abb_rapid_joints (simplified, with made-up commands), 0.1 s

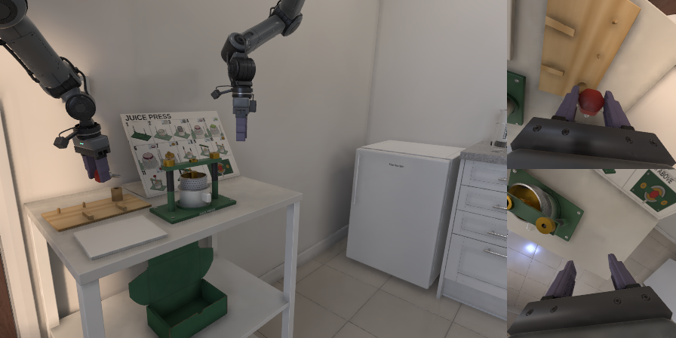R joints 69 42 -119 124 -60 -37 -56, 243 -189 203, 0 0 -100, 67 -75 0, 60. L joints 42 33 -76 72 -51 -25 35, 463 187 94, 9 -15 -98, 97 25 5, 45. Torso joints 726. Base. Camera -475 495 334, 68 -70 -24, -72 -70 1
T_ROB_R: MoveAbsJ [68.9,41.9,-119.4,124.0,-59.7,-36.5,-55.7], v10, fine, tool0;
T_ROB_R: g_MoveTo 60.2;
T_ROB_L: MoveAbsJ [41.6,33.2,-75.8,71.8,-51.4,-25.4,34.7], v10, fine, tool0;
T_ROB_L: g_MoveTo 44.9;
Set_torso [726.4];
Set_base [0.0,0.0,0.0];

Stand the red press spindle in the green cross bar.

T_ROB_R: MoveAbsJ [71.3,41.0,-121.1,124.9,-59.6,-35.6,-68.8], v100, fine, tool0;
T_ROB_L: MoveAbsJ [41.2,40.5,-79.2,86.6,-45.5,-27.8,25.5], v600, fine, tool0;
T_ROB_L: g_MoveTo 35.0;
Set_torso [725.4];
Set_base [-0.1,-0.1,0.0];
